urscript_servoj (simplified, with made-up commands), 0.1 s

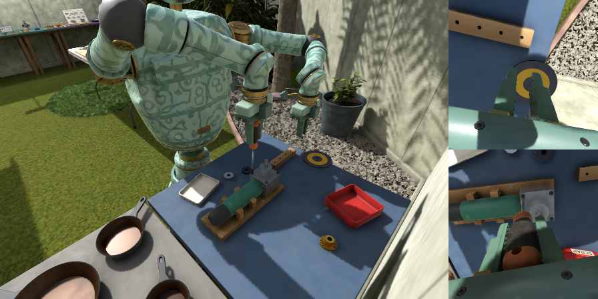R joints 124 4 -117 98 137 -76 89, 417 16 213, 1 0 -100, -22 97 -1, 30. L joints 77 64 -83 122 109 -103 96, 394 281 114, 0 -1 -100, -11 99 -1, 17. Torso joints 345. Base. Camera 839 -375 585, -67 45 -58, 59 81 -5
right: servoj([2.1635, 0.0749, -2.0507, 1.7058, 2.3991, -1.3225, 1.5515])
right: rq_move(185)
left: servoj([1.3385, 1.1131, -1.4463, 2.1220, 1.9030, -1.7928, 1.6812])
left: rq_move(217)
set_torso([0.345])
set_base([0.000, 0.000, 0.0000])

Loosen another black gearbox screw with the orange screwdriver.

right: servoj([2.2293, 0.0354, -2.1283, 1.6985, 2.4640, -1.2390, 1.8805])
right: rq_move(255)
left: servoj([1.3385, 1.1122, -1.4464, 2.1211, 1.9029, -1.7929, 1.6813])
set_base([0.000, 0.000, -0.0001])
